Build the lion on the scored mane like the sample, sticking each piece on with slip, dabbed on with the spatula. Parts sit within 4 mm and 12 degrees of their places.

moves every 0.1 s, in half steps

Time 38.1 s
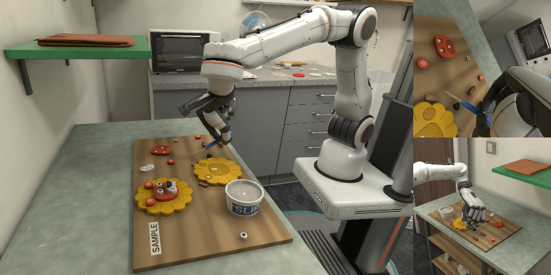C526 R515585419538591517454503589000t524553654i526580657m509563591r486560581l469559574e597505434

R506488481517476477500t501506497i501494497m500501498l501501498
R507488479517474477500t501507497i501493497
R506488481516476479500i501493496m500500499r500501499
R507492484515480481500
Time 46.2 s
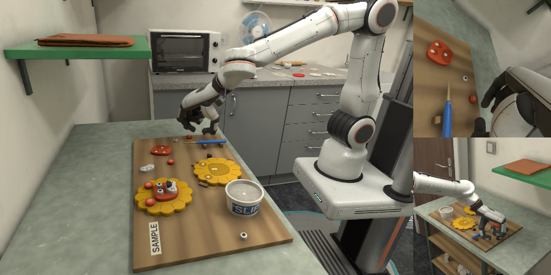C526 R498594450509597524409499541011t525543655i525590657m509562605r486557594l470555585e619497451

R502494501
R499488502
R493480501
R485478500
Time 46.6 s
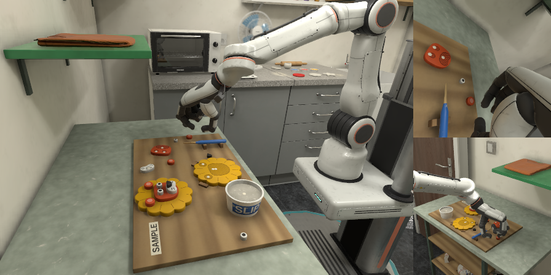C526 R497591450509597524409499541011t525543655i525590657m509562605r486557594l470555585e619497451

R474488499
R465502500499500502500
R474516499
R489520500
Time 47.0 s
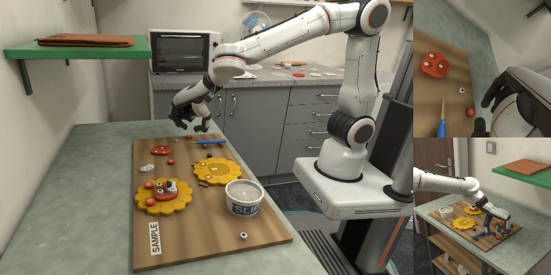C526 R491592450509597523409499541011t525543655i525590657m509562605r486557594l470555585e613498450

R498512499
R502502501
hold
hold
